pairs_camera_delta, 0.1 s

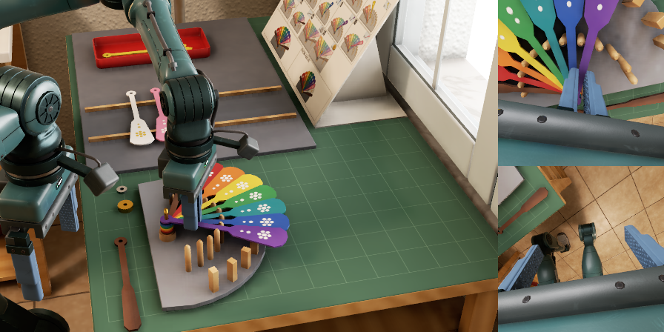R -231 103 911, 0 82 58, -15 57 -81, 110. L -86 80 1187, -1 82 57, -26 55 -79, 9. Base. Camera 808, 0 -82 -58

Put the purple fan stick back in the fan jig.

R: position x=+0 y=+0 z=+0 | L: position x=+0 y=+2 z=+1 rotation rx=+0.7 ry=+0.1 rz=-0.5 grip=-9 | base forward=+0 left=+0 turn_left=+0.0
